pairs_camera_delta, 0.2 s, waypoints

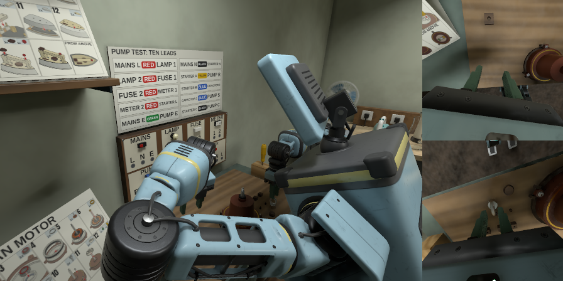R 278 237 1031, 0 94 33, -71 23 -66, 24. L -62 204 719, -15 84 52, 84 -17 51, 46. Base. Camera 651, 1 -94 -33

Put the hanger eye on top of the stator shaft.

R: position x=+0 y=+16 z=+5
